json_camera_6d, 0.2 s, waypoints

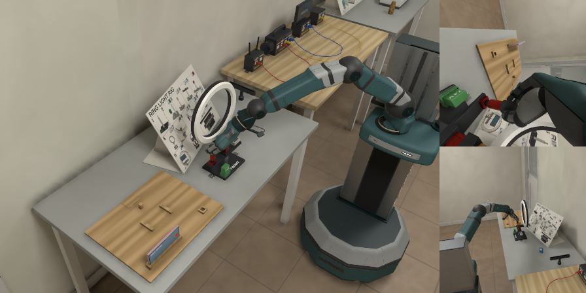R -24 10 1532, -50 34 79, -57 56 -60, 21, tips 15 28 124, 21 63 125, 4 63 125. Base. Camera 1148, 3 -76 -65
{"arm": {"position": [-0.024, 0.010, 1.532], "rotation": [0.648, 0.757, 0.087, -0.570, 0.558, -0.603], "gripper": 0.021, "thumb": [0.015, 0.028, 0.124], "index": [0.021, 0.063, 0.125], "middle": [0.004, 0.063, 0.125]}, "base": [0.000, 0.000, 0.000]}

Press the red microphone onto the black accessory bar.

{"arm": {"position": [-0.025, 0.015, 1.536], "rotation": [0.646, 0.758, 0.087, -0.571, 0.556, -0.605], "gripper": 0.007, "thumb": [0.015, 0.046, 0.118], "index": [0.020, 0.052, 0.121], "middle": [0.004, 0.055, 0.122]}, "base": [-0.001, 0.000, 0.000]}
